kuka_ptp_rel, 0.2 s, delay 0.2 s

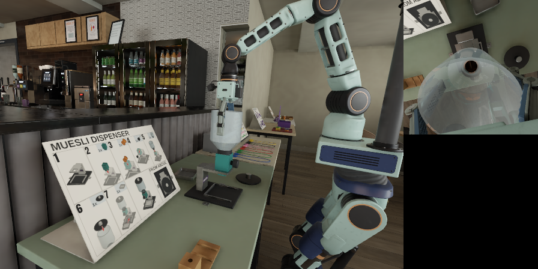R joints -40 22 -6 105 4 54 23, 411 270 268, -1 1 -100, 16 -99 -1, 117. Torso joints 392. Base. Camera 82 965 383, 52 -83 -17, -84 -54 5

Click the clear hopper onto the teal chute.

PTP_REL {A1 -0.01, A2 -0.12, A3 0.00, A4 0.13, A5 -0.02, A6 -0.02, A7 0.02}
GRIP(100.0)
